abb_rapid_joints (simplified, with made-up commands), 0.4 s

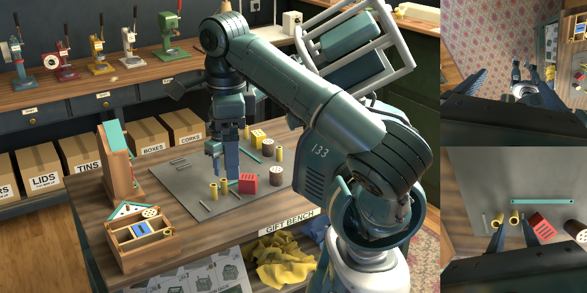R joints 44 96 -62 120 -94 72 78, 313 -430 105, 1 1 -100, -79 -62 -1, 35. L joints 163 41 -119 92 -38 112 -133, 327 228 535, 0 0 -100, 0 -100 0, 110. Torso joints 490. Base. Camera 370 937 935, -3 -88 -48, -100 7 -5
T_ROB_R: MoveAbsJ [44.1,96.3,-61.5,120.0,-94.3,72.1,77.5], v10, fine, tool0;
T_ROB_R: g_MoveTo 34.9;
T_ROB_L: MoveAbsJ [162.5,41.0,-119.3,91.8,-37.7,112.0,-132.9], v10, fine, tool0;
T_ROB_L: g_MoveTo 110.0;
Set_torso [489.9];
Set_base [0.0,0.0,0.0];

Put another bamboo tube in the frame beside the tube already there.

T_ROB_R: MoveAbsJ [43.7,96.0,-61.9,119.9,-95.0,71.7,77.7], v20, fine, tool0;
Set_base [-0.1,-0.1,0.0];
